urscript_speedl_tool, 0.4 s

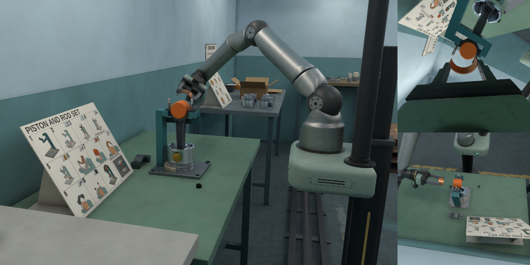R -46 211 1485, -25 24 -94, 85 51 -10, 67. Camera 1269, 0 24 97, 100 -1 0

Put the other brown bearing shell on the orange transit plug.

speedl(in_tool([-0.036, 0.013, 0.144, 0.16, -0.57, 1.23]), a=5)
rq_move(124)
